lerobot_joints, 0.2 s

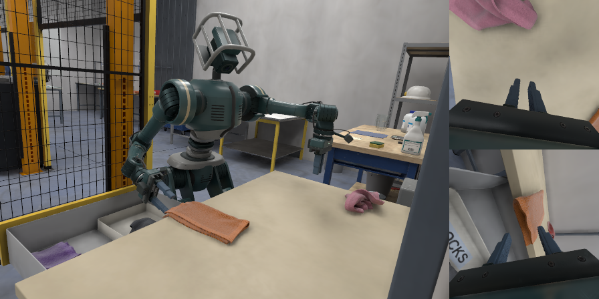R joints -50 3 41 129 -87 44 20, 275 -369 163, 92 19 -34, 33 7 94, 55. L joints 88 25 -83 82 -93 95 -111, 520 103 279, 0 0 -100, 21 -98 0, 18. Torso joints 378. Base. Camera 1024 -820 568, -72 65 -24, 66 75 8
{"right_j1.pos": -49.5, "right_j2.pos": 2.7, "right_j3.pos": 41.0, "right_j4.pos": 129.4, "right_j5.pos": -87.0, "right_j6.pos": 43.5, "right_j7.pos": 20.4, "right_grip.pos": 50, "left_j1.pos": 87.8, "left_j2.pos": 24.8, "left_j3.pos": -83.4, "left_j4.pos": 81.8, "left_j5.pos": -92.9, "left_j6.pos": 95.3, "left_j7.pos": -111.1, "left_grip.pos": 16, "t1.pos": 377.8, "forward.pos": 0.0, "left.pos": 0.0, "turn_left.pos": 0.0}

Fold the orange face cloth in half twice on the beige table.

{"right_j1.pos": -48.9, "right_j2.pos": 3.2, "right_j3.pos": 40.4, "right_j4.pos": 129.0, "right_j5.pos": -88.0, "right_j6.pos": 43.2, "right_j7.pos": 21.1, "right_grip.pos": 50, "left_j1.pos": 87.8, "left_j2.pos": 24.8, "left_j3.pos": -83.4, "left_j4.pos": 81.8, "left_j5.pos": -92.9, "left_j6.pos": 95.3, "left_j7.pos": -111.1, "left_grip.pos": 17, "t1.pos": 377.8, "forward.pos": 0.2, "left.pos": -0.1, "turn_left.pos": 0.0}
